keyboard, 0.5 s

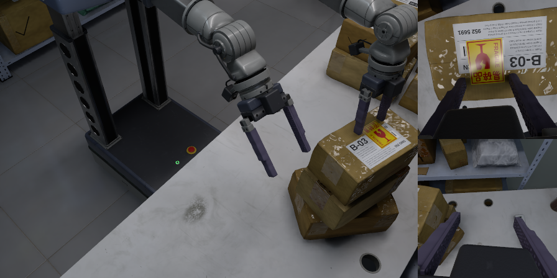R 147 587 420, 44 71 -55, -78 0 -62, 80. L 363 653 566, 8 99 -13, -84 0 -55, 64. Camera 991, 0 78 62, 100 0 0

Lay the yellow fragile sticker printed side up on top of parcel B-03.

L> a7 r16 w11 k12 l8 z16
